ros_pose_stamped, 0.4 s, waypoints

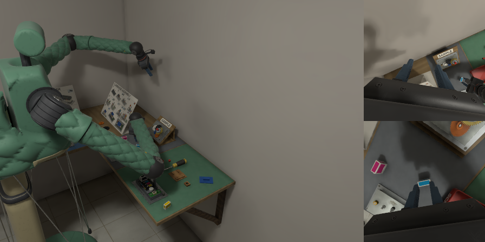R 661 82 76, 18 19 -97, 71 -70 0, 27. L 865 245 495, 52 0 -85, -54 -77 -33, 56. Base. Camera -128 -1397 1177, 54 68 -49, 80 -60 4
right_pose: {position: {x: 0.6612, y: 0.0824, z: 0.0761}, orientation: {x: -0.914, y: -0.383, z: -0.121, w: 0.051}}
right_gripper: {position: 0.0267}
left_pose: {position: {x: 0.8645, y: 0.2447, z: 0.4951}, orientation: {x: -0.905, y: 0.327, z: -0.255, w: 0.092}}
left_gripper: {position: 0.0558}
base: {forward: 0.0000, left: 0.0000, turn_left: 0.000}

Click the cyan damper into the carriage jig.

right_pose: {position: {x: 0.6618, y: 0.0825, z: 0.0227}, orientation: {x: -0.915, y: -0.383, z: -0.119, w: 0.051}}
right_gripper: {position: 0.0701}
left_pose: {position: {x: 0.8646, y: 0.2449, z: 0.4950}, orientation: {x: -0.906, y: 0.327, z: -0.255, w: 0.092}}
base: {forward: 0.0001, left: 0.0001, turn_left: 0.000}
